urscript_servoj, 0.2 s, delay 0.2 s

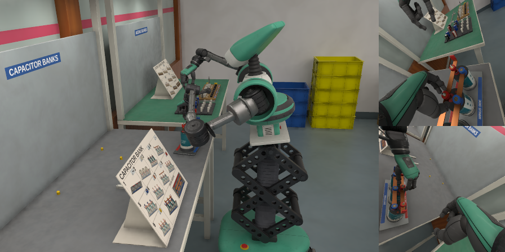R joints 60 81 -26 118 100 -77 -4, 448 -278 281, 1 1 -100, 76 64 2, 17, tips 15 25 124, 15 69 126, 6 44 74, -10 40 66, -21 39 59. L joints 72 29 -64 120 58 -78 26, 413 -62 156, 0 -1 -100, -56 83 -1, 26, tips 15 -26 124, 24 -68 126, 6 -67 125, -10 -41 65, -21 -39 60. Torso joints 213. Base. Camera 85 1673 784, 17 -92 -36, -98 -17 -3
servoj([1.0485, 1.4177, -0.4512, 2.0674, 1.7505, -1.3405, -0.0729]) # right
rq_move(211) # right
set_thumb([0.015, 0.025, 0.124]) # right
set_index([0.015, 0.069, 0.126]) # right
set_middle([0.006, 0.044, 0.074]) # right
set_ring([-0.010, 0.040, 0.066]) # right
set_little([-0.021, 0.039, 0.059]) # right
servoj([1.2534, 0.4990, -1.1147, 2.0961, 1.0139, -1.3535, 0.4525]) # left
rq_move(185) # left
set_thumb([0.015, -0.026, 0.124]) # left
set_index([0.024, -0.068, 0.126]) # left
set_middle([0.006, -0.067, 0.125]) # left
set_ring([-0.010, -0.041, 0.065]) # left
set_little([-0.021, -0.039, 0.060]) # left
set_torso([0.213])
set_base([0.000, 0.000, 0.0000])

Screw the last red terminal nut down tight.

rq_move(210) # right
set_thumb([0.015, 0.024, 0.124]) # right
set_index([0.015, 0.068, 0.126]) # right
set_little([-0.022, 0.040, 0.059]) # right
servoj([1.2568, 0.4645, -1.1377, 2.1369, 0.8739, -1.4620, 0.7067]) # left
rq_move(184) # left
set_middle([0.006, -0.068, 0.125]) # left
set_ring([-0.010, -0.040, 0.066]) # left
set_little([-0.021, -0.039, 0.059]) # left
set_base([0.000, 0.000, -0.0004])
